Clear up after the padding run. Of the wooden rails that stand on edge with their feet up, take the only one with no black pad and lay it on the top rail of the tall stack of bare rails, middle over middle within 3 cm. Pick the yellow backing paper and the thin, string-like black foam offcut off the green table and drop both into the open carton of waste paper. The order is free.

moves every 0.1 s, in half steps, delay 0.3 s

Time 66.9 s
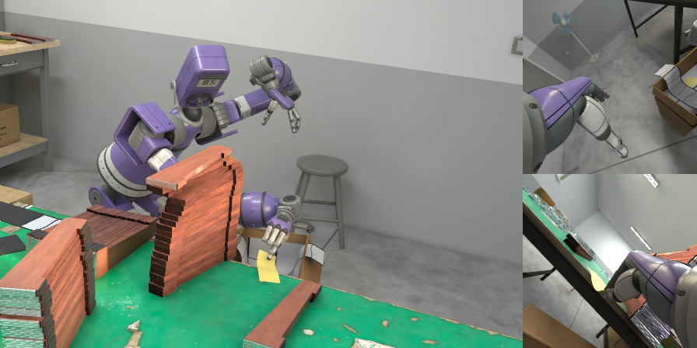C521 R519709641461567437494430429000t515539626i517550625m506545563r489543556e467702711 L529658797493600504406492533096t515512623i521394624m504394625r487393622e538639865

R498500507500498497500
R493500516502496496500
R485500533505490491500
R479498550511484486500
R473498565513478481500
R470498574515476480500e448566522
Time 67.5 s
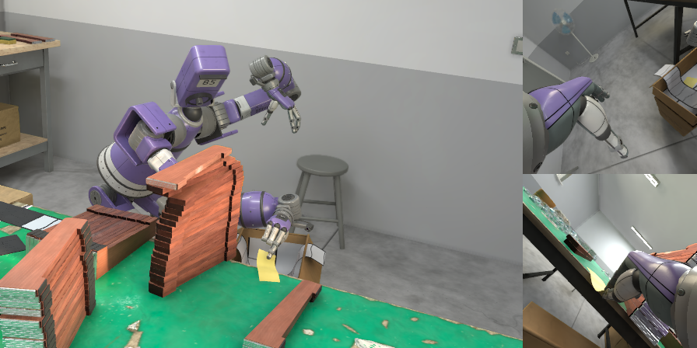C521 R518709643464569437494431428000t515539626i517550625m506545563r489543556e463706710 L529658797493600504406492533096t515512623i521394624m504394625r487393622e538639865

R468500575516476479500e456570544
R468504575516478479500e460562546
R468514572516478479500
R472530570515478480500
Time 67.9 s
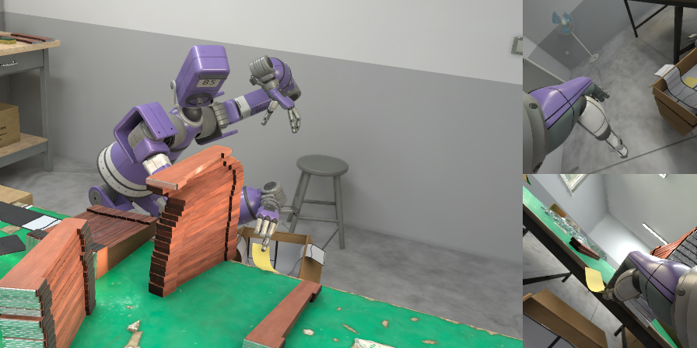C521 R514709657484578440497439421000t515539626i517550625m506545563r489543556e453719714 L529658797493600504406492533096t515512623i521394624m504394625r487393622e538639865

R477550560513482484500
R483566545508486488500
R490578526505492493500
R496582511503496497500e454524519
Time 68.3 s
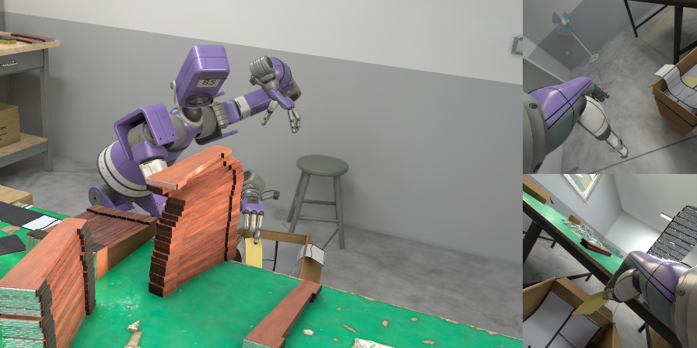C521 R509713672506585448502448415000t514539626i517550625m506545563r489543556e442729722 L529658797493600504406492533096t515512623i521394624m504394625r487393622e538639865

R500572503e464516513
R500552500e478508508
R500530500
R500514500
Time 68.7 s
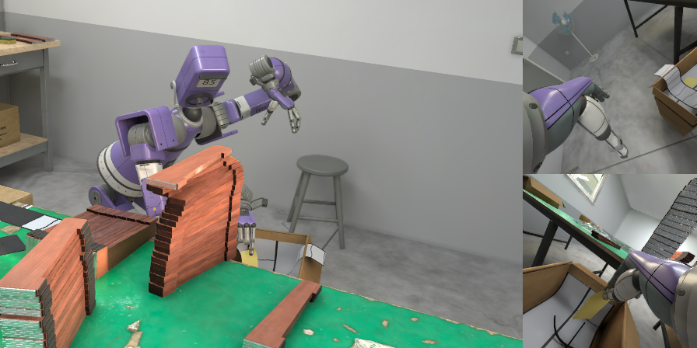C521 R507729677512587451505451413000t514539626i517550625m506545563r489543556e432735727 L529658797493600504406492533096t515512623i521394624m504394625r487393622e538639865

hold
hold
R500500500
Rt505534483i506471484m500500501r500500501
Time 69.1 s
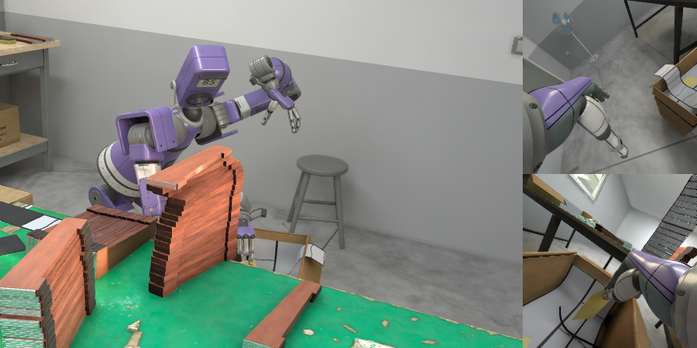C521 R507735677512587451505451413000t514539626i517550625m506545563r489543556e431735727 L529658797493600504406492533096t515512623i521394624m504394625r487393622e538639865

Rt502516492i502489494m500499505r501499505
Rt501497498i499509500m500498508r500500507
Rt501491499i498517501m500500506r500498508
Rt501490500i498516501m500500503r500498506
Ri499509500m500500502
Rt500498500i500501500m500500502
Ri500499500m500500502
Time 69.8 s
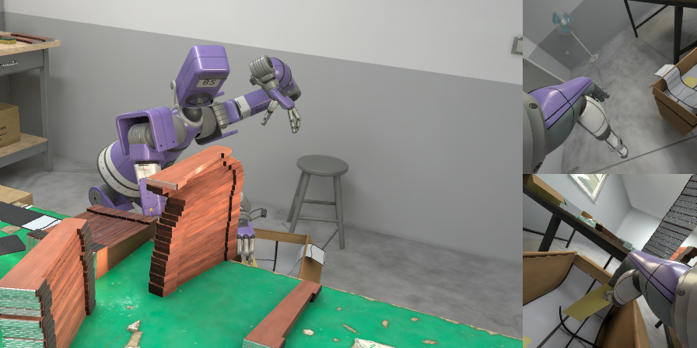C521 R507735677512587451505451413004t515534624i516561625m506544570r490541564e431735727 L529658797493600504406492533096t515512623i521394624m504394625r487393622e538639865

Rm500500502
Rm500500502
hold
hold
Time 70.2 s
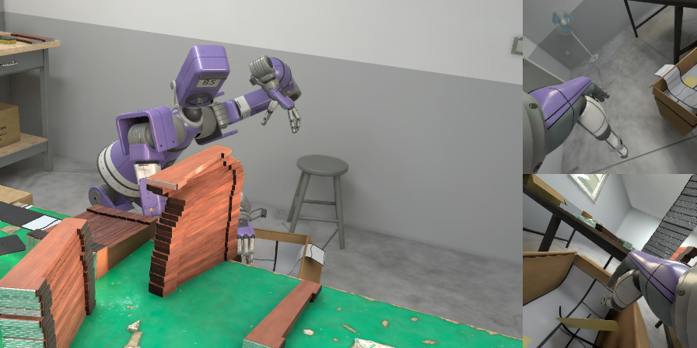C521 R507735677512587451505451413010t515529624i515565625m506543573r490540566e431735727 L529658797493600504406492533096t515512623i521394624m504394625r487393622e538639865

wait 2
R503484500t500494500i500505500
R504462502t500489500i500511500
R508436504t500484500i500516500
R512420506t500485500i500515500
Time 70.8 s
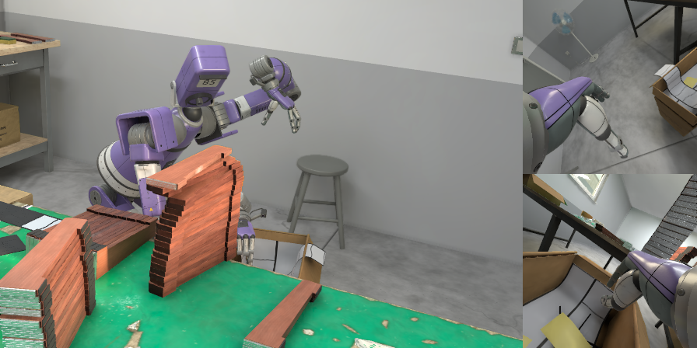C521 R507735677512587451505451413010t515529624i515565625m506543574r490540566e431735727 L529658797493600504406492533096t515512623i521394624m504394625r487393622e538639865

R515410506e556474480
R512410506e556468477
R511424504
R508448504
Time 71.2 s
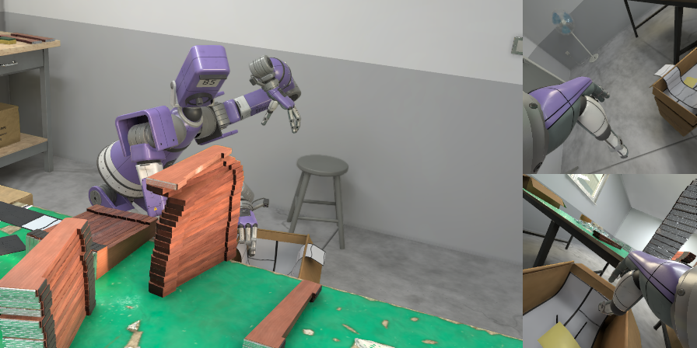C521 R509721678512587452505451413036t515512624i515582626m506544574r490540566e440732725 L529658797493600504406492533096t515512623i521394624m504394625r487393622e538639865

R504474502
R500490500
hold
hold
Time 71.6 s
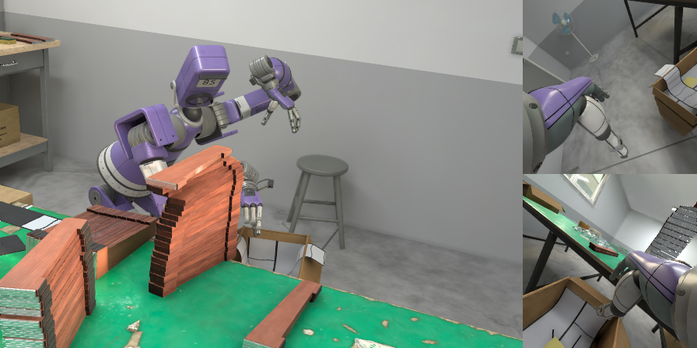C521 R511707679512587452505451413040t515509624i515584625m506544574r490540566e448727722 L529658797493600504406492533096t515512623i521394624m504394625r487393622e538639865

hold
hold
hold
hold
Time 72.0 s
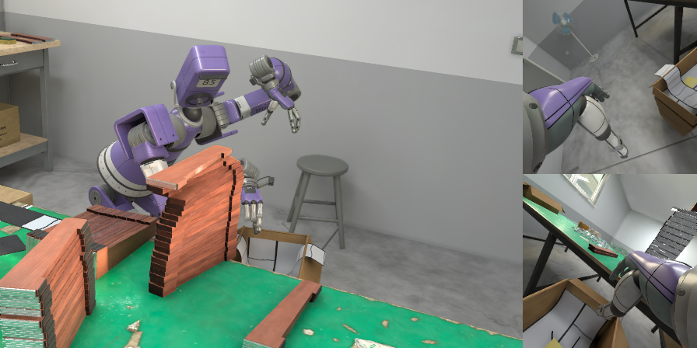C521 R511707679512587452505451413040t515509624i515584625m506544574r490540566e448727722 L529658797493600504406492533096t515512623i521394624m504394625r487393622e538639865

hold
hold
hold
hold
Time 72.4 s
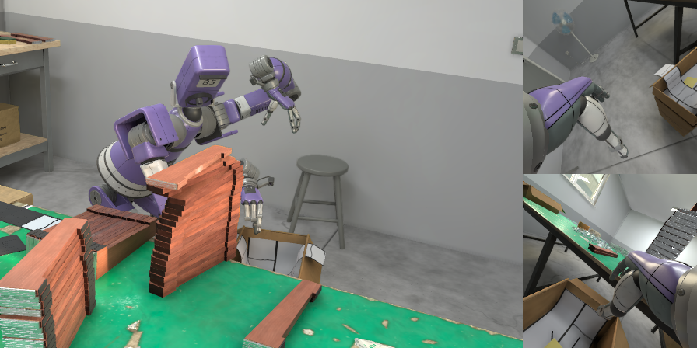C521 R511707679512587452505451413040t515509624i515584625m506544574r490540566e448727722 L529658797493600504406492533096t515512623i521394624m504394625r487393622e538639865

hold
hold
hold
hold
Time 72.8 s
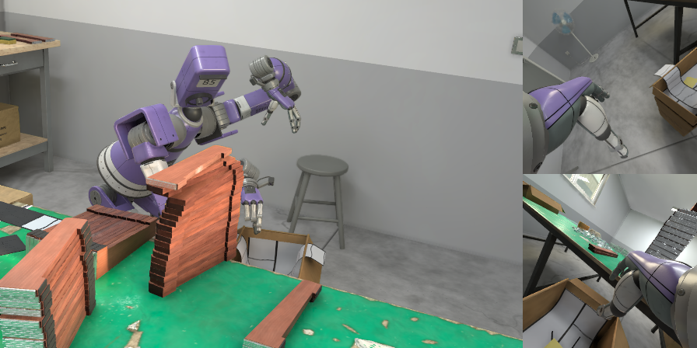C521 R511707679512587451505451413040t515509624i515584625m506544574r490540566e448727722 L529658797493600504406492533096t515512623i521394624m504394625r487393622e538639865

done
